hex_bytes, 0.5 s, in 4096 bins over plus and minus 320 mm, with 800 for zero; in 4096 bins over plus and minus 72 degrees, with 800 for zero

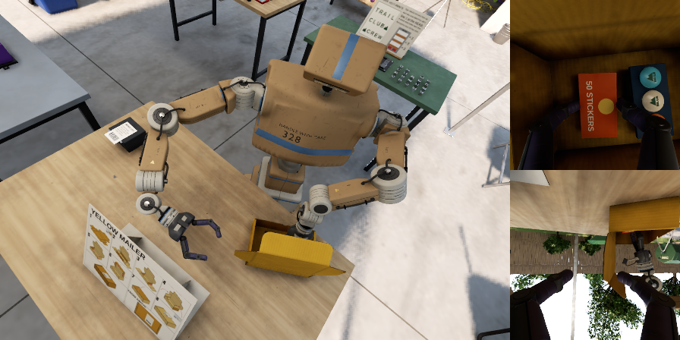R -27 770 183, 84 31 -44, 46 0 89, 64, tips 0 -40 140, 0 40 141. L 282 923 218, -7 95 -30, -98 0 22, 50, tips 0 38 146, 0 -28 145. Base. Camera 952, 12 84 53, 99 -15 0

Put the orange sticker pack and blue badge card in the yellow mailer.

7FF8027FF8008008007E28008008008008008007ED7FF835800800800B89800800800800800800800800800
